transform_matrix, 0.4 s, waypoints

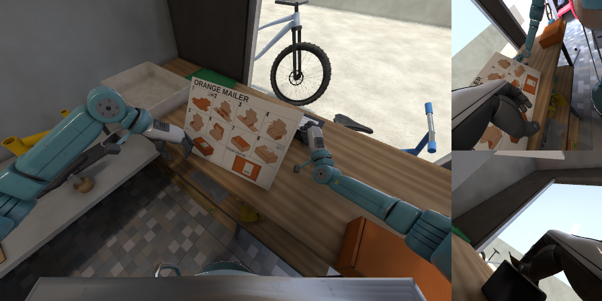R 637 -321 89, 87 3 -48, 48 1 87, 0, tips 15 40 124, 18 52 126, 4 51 124. L 440 149 177, 0 0 -100, -22 97 0, 31, tips 15 -24 125, 21 -70 125, 4 -70 125. Base. Head 0 52. Camera 130 0 596, 62 0 -79, 0 -100 0
right matrix: -0.030 0.485 0.874 0.637 1.000 0.012 0.028 -0.321 0.003 0.875 -0.485 0.089; gripper: 0.000; thumb: 0.015 0.040 0.124; index: 0.018 0.052 0.126; middle: 0.004 0.051 0.124
left matrix: -0.975 -0.224 0.003 0.440 -0.224 0.975 -0.001 0.149 -0.002 -0.001 -1.000 0.177; gripper: 0.031; thumb: 0.015 -0.024 0.125; index: 0.021 -0.070 0.125; middle: 0.004 -0.070 0.125
base: 0.000 0.000 0.000
head: 0.001 0.907

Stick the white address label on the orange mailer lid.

right matrix: -0.029 0.486 0.874 0.638 1.000 0.014 0.026 -0.323 0.001 0.874 -0.486 0.105; thumb: 0.016 0.054 0.118; index: 0.019 0.037 0.120; middle: 0.004 0.050 0.123
left matrix: -0.975 -0.224 0.003 0.439 -0.224 0.975 -0.001 0.149 -0.003 -0.001 -1.000 0.177; thumb: 0.015 -0.024 0.124; index: 0.021 -0.069 0.125
